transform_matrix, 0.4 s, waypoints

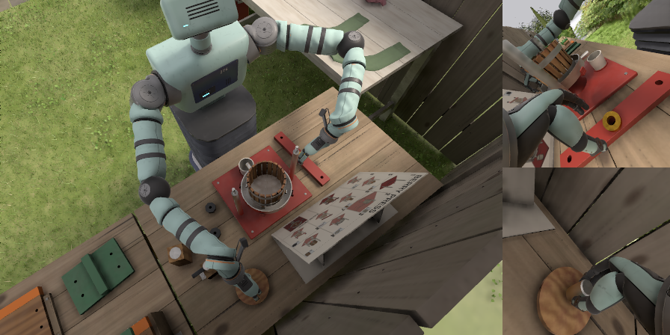R 737 -282 43, 0 0 -100, 99 11 0, 19, tips 13 21 104, 18 54 105, 3 51 105. L 489 146 66, -12 -1 -99, -7 100 0, 58, tips 12 -4 105, 18 -75 105, 3 -75 105. Base. Camera 789 -261 966, -38 21 -90, 57 82 -5
right matrix: -0.107 0.994 -0.003 0.737 0.994 0.107 0.002 -0.282 0.002 -0.002 -1.000 0.043; gripper: 0.019; thumb: 0.013 0.021 0.104; index: 0.018 0.054 0.105; middle: 0.003 0.051 0.105
left matrix: -0.991 -0.067 -0.116 0.489 -0.066 0.998 -0.010 0.146 0.117 -0.003 -0.993 0.066; gripper: 0.058; thumb: 0.012 -0.004 0.105; index: 0.018 -0.075 0.105; middle: 0.003 -0.075 0.105
base: 0.000 0.000 0.000

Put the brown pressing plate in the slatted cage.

right matrix: -0.107 0.994 -0.003 0.737 0.994 0.107 0.002 -0.282 0.002 -0.003 -1.000 0.045; gripper: 0.005; thumb: 0.014 0.033 0.102; index: 0.017 0.047 0.103; middle: 0.003 0.047 0.104
left matrix: -0.991 -0.067 -0.117 0.490 -0.066 0.998 -0.010 0.146 0.117 -0.002 -0.993 0.066; index: 0.018 -0.074 0.105
